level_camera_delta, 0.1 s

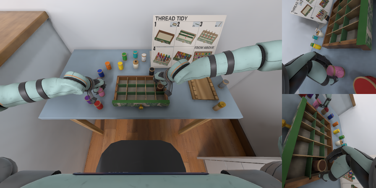R 109 453 335, 23 97 12, -71 8 70, 41, tips 13 12 105, 18 66 105, 3 66 105. L -230 482 313, -25 97 5, -48 -8 -87, 29, tips 12 -18 105, 18 -60 105, 4 -59 105. Base. Head 0 52. Camera 531, 0 86 51, 100 0 0

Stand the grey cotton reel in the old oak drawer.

R522471502500500500505t499498500i500503500m500503500 L501480500500500500485t500493499i500503499m500502499 B500500500
